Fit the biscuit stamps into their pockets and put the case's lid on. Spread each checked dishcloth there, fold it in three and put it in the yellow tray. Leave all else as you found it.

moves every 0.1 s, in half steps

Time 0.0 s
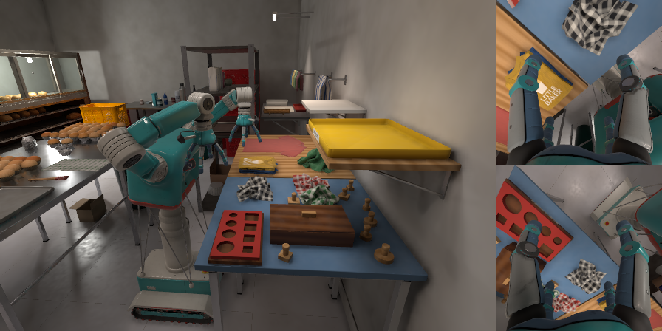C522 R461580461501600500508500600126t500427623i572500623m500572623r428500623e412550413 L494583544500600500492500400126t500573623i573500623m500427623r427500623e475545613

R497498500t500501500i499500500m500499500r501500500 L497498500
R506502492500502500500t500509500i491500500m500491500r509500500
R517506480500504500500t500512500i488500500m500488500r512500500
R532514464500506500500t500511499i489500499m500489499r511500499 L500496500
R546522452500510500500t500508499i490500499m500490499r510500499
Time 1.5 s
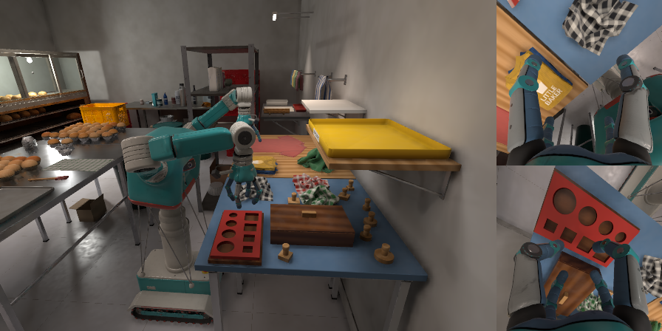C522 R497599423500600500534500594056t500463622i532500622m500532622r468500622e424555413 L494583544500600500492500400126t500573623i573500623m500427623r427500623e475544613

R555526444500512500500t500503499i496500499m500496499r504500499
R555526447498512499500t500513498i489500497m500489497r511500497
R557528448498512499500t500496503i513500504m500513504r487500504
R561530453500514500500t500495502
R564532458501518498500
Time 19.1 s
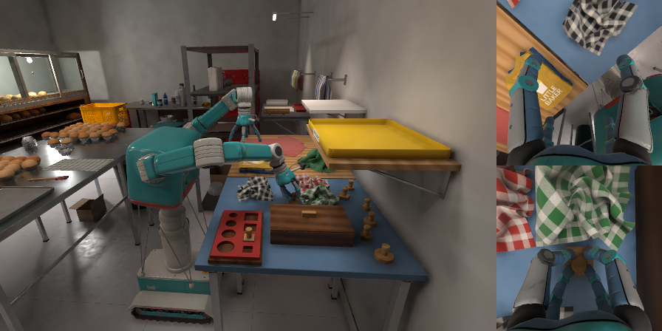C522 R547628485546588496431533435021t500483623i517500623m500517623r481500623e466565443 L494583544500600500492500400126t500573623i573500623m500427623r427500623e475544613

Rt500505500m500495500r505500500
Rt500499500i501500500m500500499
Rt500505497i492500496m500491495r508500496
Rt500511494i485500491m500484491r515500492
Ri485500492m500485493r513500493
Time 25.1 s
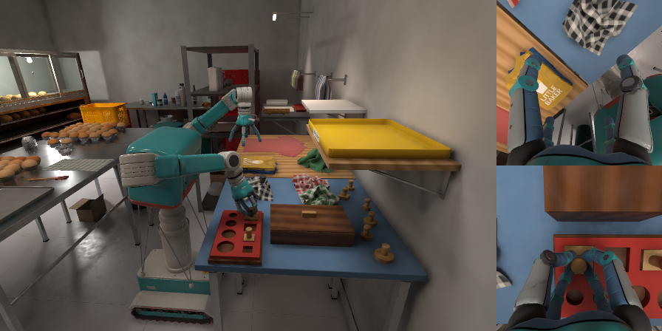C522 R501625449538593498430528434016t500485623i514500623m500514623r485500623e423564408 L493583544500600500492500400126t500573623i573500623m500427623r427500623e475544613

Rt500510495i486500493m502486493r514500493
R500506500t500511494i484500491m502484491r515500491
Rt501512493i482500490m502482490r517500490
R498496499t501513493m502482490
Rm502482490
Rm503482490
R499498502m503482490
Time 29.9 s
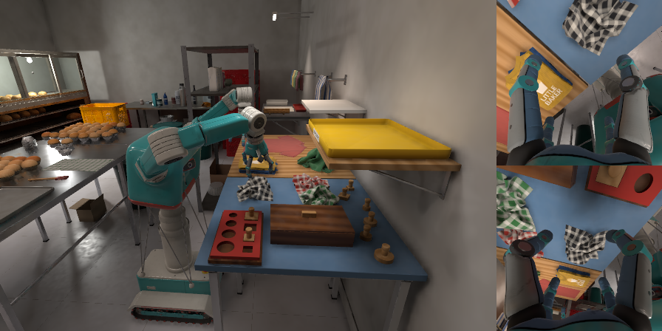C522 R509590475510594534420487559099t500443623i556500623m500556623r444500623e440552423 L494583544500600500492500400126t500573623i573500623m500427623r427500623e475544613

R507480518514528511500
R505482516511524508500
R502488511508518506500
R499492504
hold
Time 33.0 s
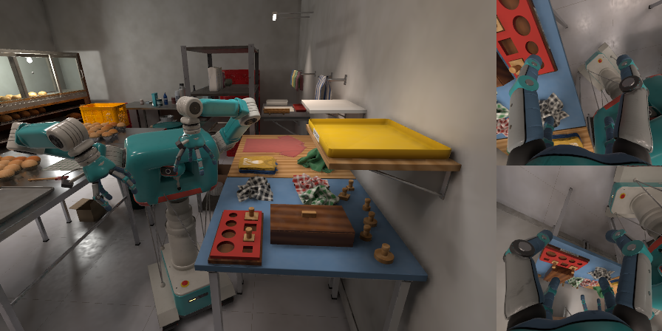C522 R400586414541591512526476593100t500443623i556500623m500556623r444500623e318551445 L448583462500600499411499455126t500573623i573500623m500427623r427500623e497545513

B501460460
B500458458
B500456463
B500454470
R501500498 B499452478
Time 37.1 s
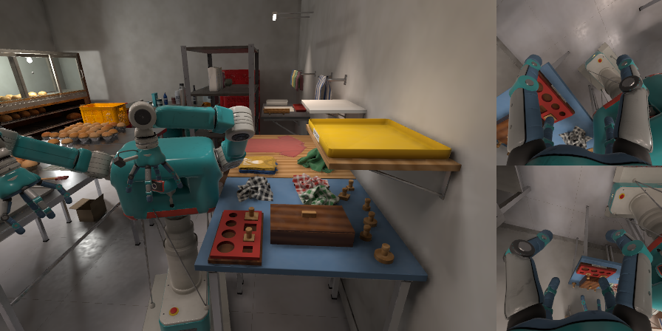C522 R369582381543590497552478582100t500443623i556500623m500556623r444500623e300551432 L428580413500600496401499484126t500573623i573500623m500427623r427500623e492544445

R501514468
R502506497 B494501503
L499480534 B482502500
B466502499
B454501501
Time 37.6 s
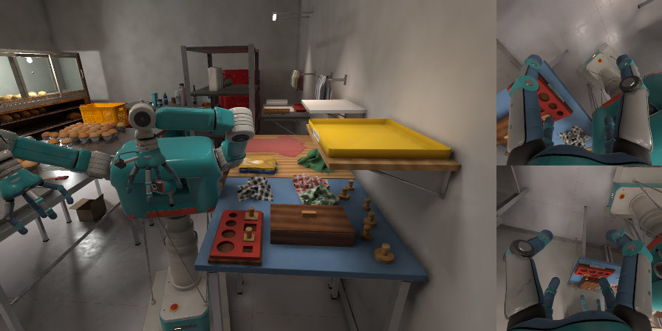C522 R368585389542591499552477582100t500443623i556500623m500556623r444500623e297550440 L427582421500600498401500484126t500573623i573500623m500427623r427500623e491542452

B449501502
B451501501
B458501501
B471501501
hold
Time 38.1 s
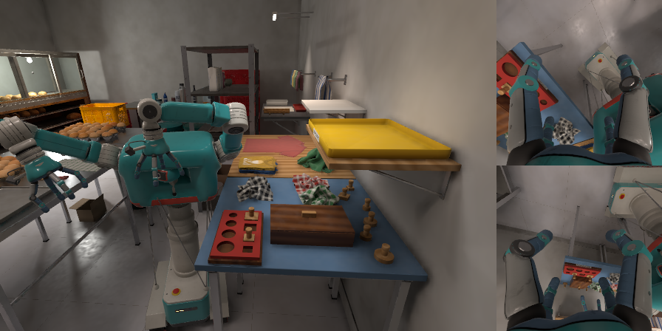C522 R364585409542591499552476582100t500443623i556500623m500556623r444500623e295551461 L424582442500600498401500484126t500573623i573500623m500427623r427500623e487544473

hold
hold
L498496506
hold
hold
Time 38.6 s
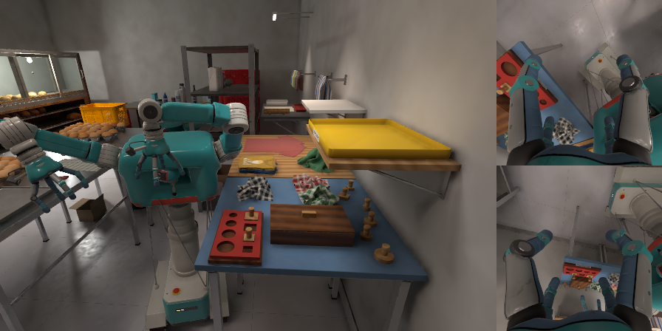C522 R365586408542591500552476582100t500443623i556500623m500556623r444500623e295551462 L424582441500600499401500483126t500573623i573500623m500427623r427500623e487544474

hold
hold
hold
B500500495
B500500482
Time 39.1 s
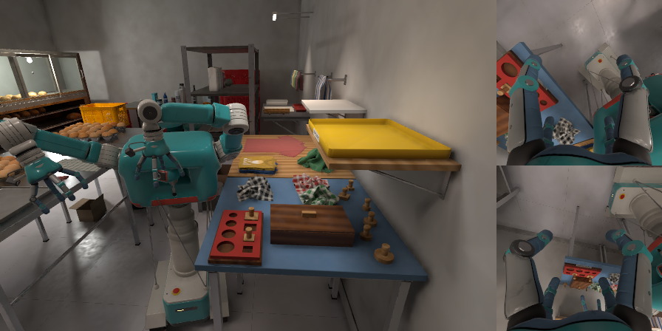C522 R364586408542591500553476582100t500443623i556500623m500556623r444500623e295551462 L424582440500600499401500484126t500573623i573500623m500427623r427500623e487544474

B500500463
R495496504 B500499448
L497498500 B500497444
B500495447
B500493458
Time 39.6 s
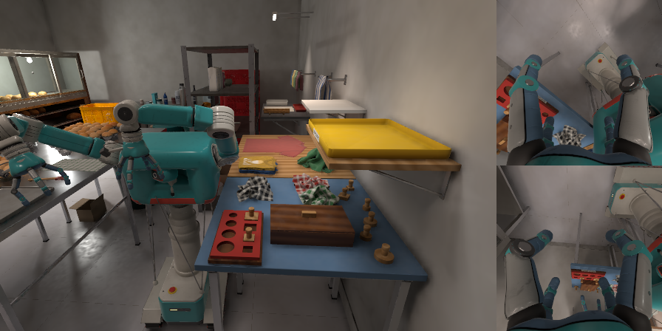C522 R342586418541591491567476570100t500443623i556500623m500556623r444500623e285551482 L407582439500600499400500503126t500573623i573500623m500427623r427500623e476544461

B501491477
hold
R504498501
L502496504
R500496503
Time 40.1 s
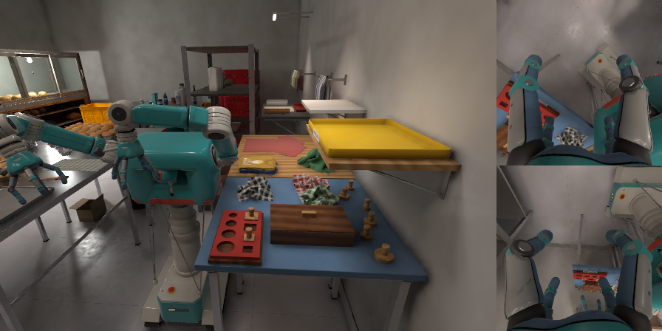C522 R339586419541591490569476569100t500443623i556500623m500556623r444500623e283551487 L404582438500600499400500505126t500573623i573500623m500427623r427500623e473544457

hold
hold
hold
hold
hold
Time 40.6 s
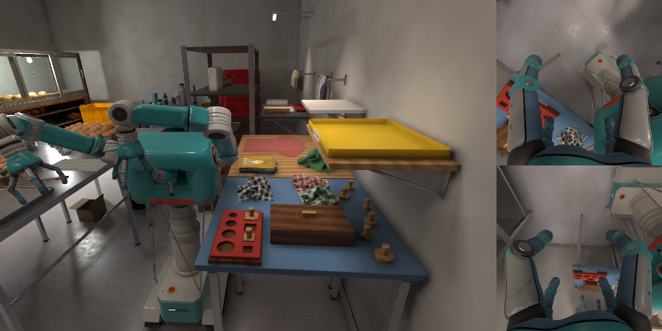C522 R340586419541591490569476569100t500443623i556500623m500556623r444500623e283551487 L405582438500600499400500505126t500573623i573500623m500427623r427500623e473544457

hold
B503500500
B513500500
B527500499
B539500502
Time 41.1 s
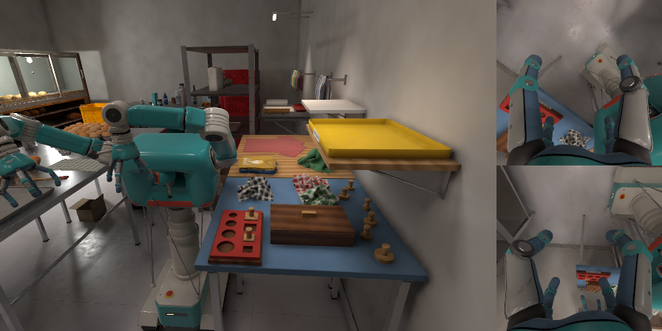C522 R337586412541591490569476568100t500443623i556500623m500556623r444500623e282551482 L403582430500600499400500506126t500573623i573500623m500427623r427500623e472544450

B549501506
B555501506
B559501506
B558501506
B553502506
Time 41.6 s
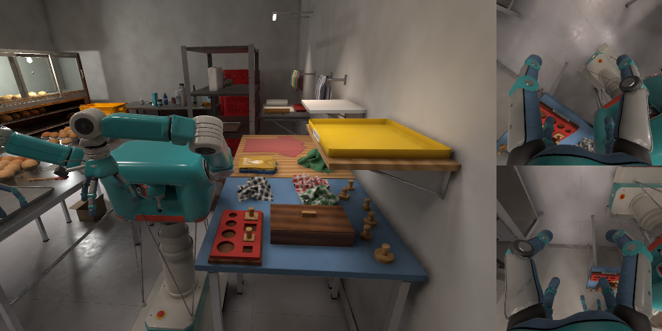C522 R336586381541591490569476568100t500443623i556500623m500556623r444500623e280551453 L401583399500600499400500506126t500573623i573500623m500427623r427500623e470544421

B544502505
B533502503
B519502501
hold
hold
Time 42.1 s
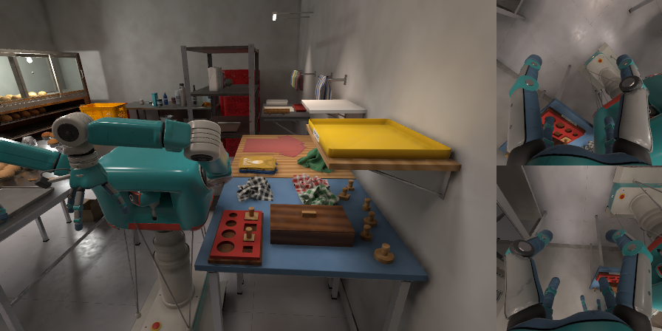C522 R336586369541591490569476569100t500443623i556500623m500556623r444500623e280551437 L401582388500600499400500505126t500573623i573500623m500427623r427500623e470544407

hold
hold
hold
hold
B500500501
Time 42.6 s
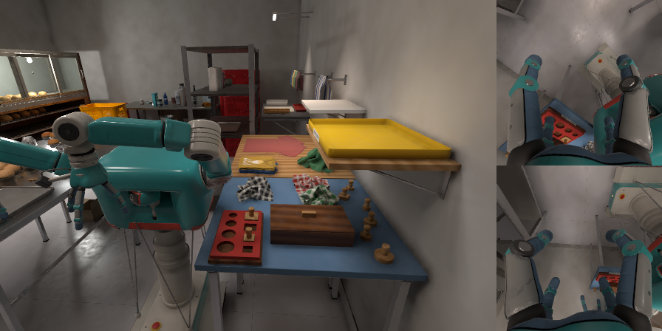C522 R336586369541591490569476569100t500443623i556500623m500556623r444500623e280551437 L401582388500600499400500505126t500573623i573500623m500427623r427500623e470544407

B500500507
B500500519
B500500535
R503496502 L503496502 B500501548
B500503558
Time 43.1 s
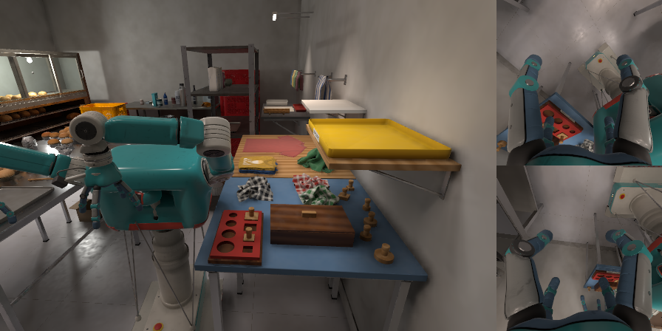C522 R349586362542591495560476576100t500443623i556500623m500556623r444500623e284551425 L412582388500600499400500494126t500573623i573500623m500427623r427500623e476544413

R502500497 B500505564
L502498501 B500507569
L502498501 B500509569
R502498501 B500512565
B500515561
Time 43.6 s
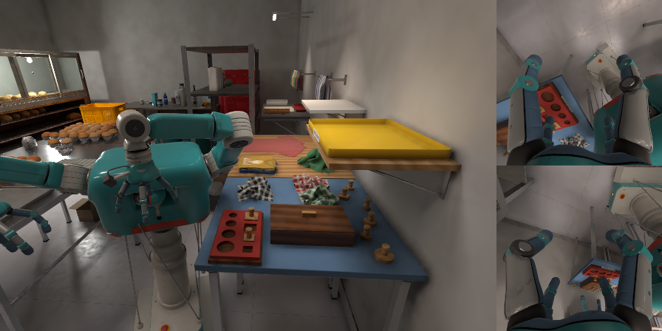C522 R380586352542591506539476589100t500443623i556500623m500556623r444500623e302551397 L434582393500600499405500469126t500573623i573500623m500427623r427500623e490544434

B501517554
B502519544
B503521530
R497498500 B504523513
hold
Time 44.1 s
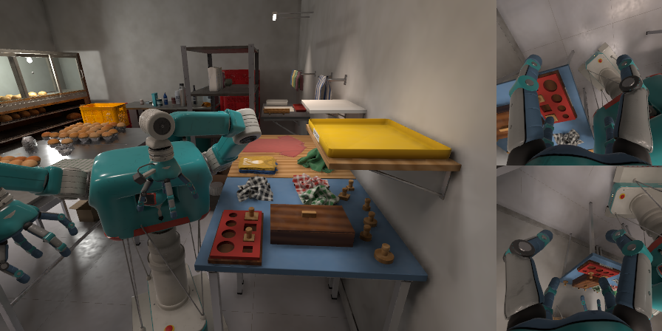C522 R396586350541591511528476593100t500443623i556500623m500556623r444500623e315551383 L445583397500600499410500457126t500573623i573500623m500427623r427500623e496544446

hold
L498496503
R499496502
hold
hold
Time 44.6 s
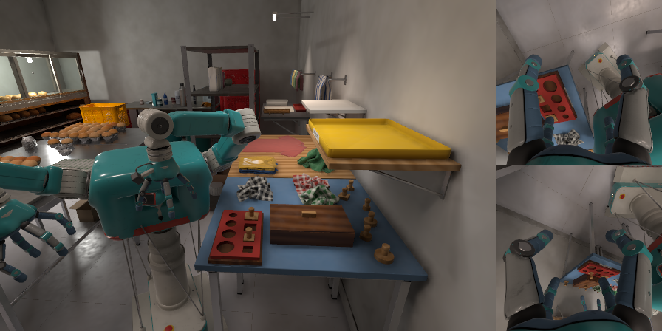C522 R395586350541591511529476593100t500443623i556500623m500556623r444500623e314551383 L444582397500600499409500458126t500573623i573500623m500427623r427500623e496544446

hold
R499498502
hold
B500500500
Le503512492
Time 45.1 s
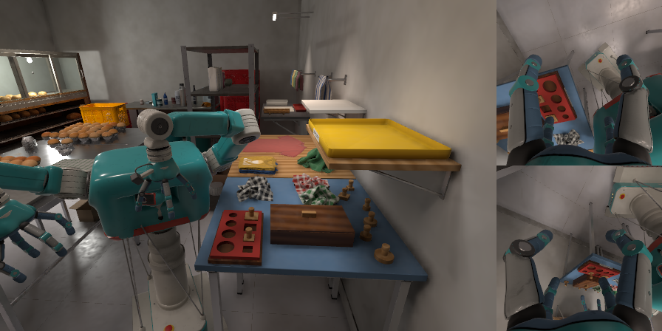C522 R395586350541591511529476593100t500443623i556500623m500556623r444500623e313551384 L444583397500600499409500458126t500573623i573500623m500427623r427500623e495544446

Le509528482
Le509540474
Le506542472
Le503544472
Le501542476
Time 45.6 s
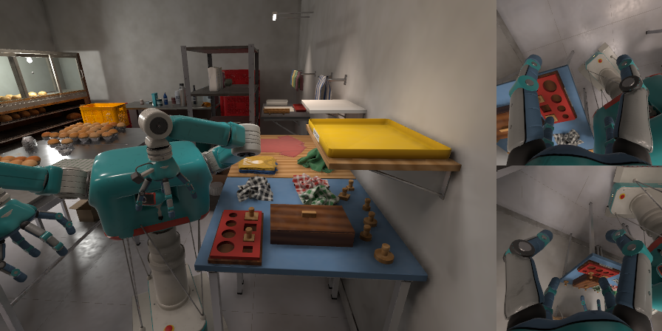C522 R395586350541591511529476593100t500443623i556500623m500556623r444500623e313551384 L444582397500600499409500458126t500573623i573500623m500427623r427500623e497554440

L499498502
Le499514492
hold
hold
hold
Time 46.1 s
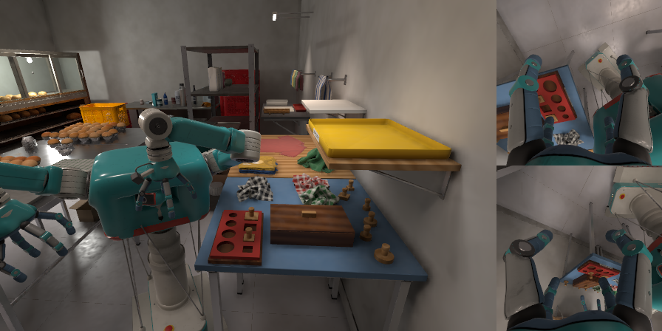C522 R395586350541591511529476593100t500443623i556500623m500556623r444500623e314551383 L444582397500600499409500458126t500573623i573500623m500427623r427500623e497558437

L515502504496494499500t500498500i498500500m500502500r502500500e521492516
L534508508491488498500t500490500i490500500m500510500r510500500e539480532
L554514511487480498500t500488500i488500500m500512500r512500500e555476547
L566518512482476497500t500490500i489500500m500511500r511500500e563484553
L573520513481474496500t500493500i489500500m500511500r511500500e566498552
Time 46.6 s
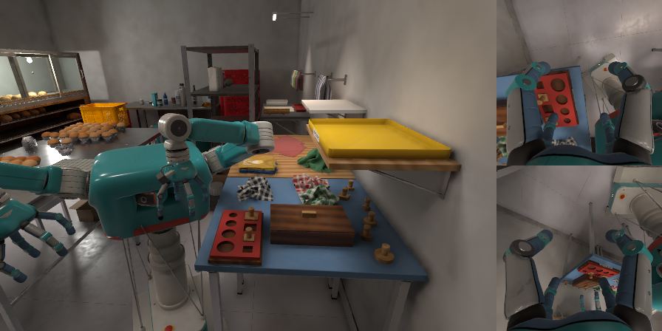C522 R395586350541591511529476593100t500443623i556500623m500556623r444500623e314551383 L457586398504599487417496444106t500560623i559500623m500441624r441500624e508554446

L575522514481472496500t500494500i489500500m500511500r511500500
L573522513481472496500t500495500i489500500m500511500r511500500
L573520513481474496500t500494500i489500500m500511500r511500500
L573520513481474496500t500493500i489500500m500511500r511500500
L573522513482472497500t500492500i488500500m500512500r512500500
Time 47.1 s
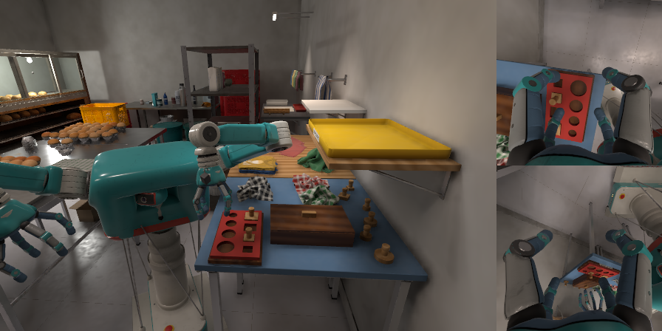C522 R395586350541591511529476593100t500443623i556500623m500556623r444500623e314551383 L478593401513595471434487426079t500550624i543500624m500457624r457500624e524557460

L573522513482472497500t500492500i488500500m500512500r512500500
L573520513481474496500t500492500i488500500m500512500r512500500
L573522513481474496500t500490500i488500500m500512500r512500500
L572522512481474496500t500488500i494500500m500506500r506500500
L573522510481472496500t500487499i495500499m500505499r505500499
